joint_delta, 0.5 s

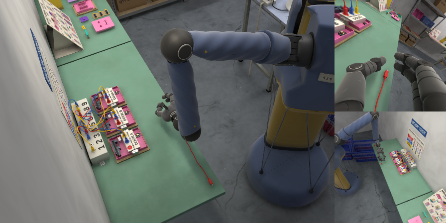R joints -44 132 -26 124 -76 5 -20, 139 -800 87, -79 -47 -40, -61 67 42, 20, tips 0 -22 177, 15 20 178, -15 21 178. Torso joints 608. Base. Camera 1211 -521 1375, -61 -15 -78, -14 99 -8

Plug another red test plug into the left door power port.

R423512530496544503541501t500501500i500500500m500500500 B500500500
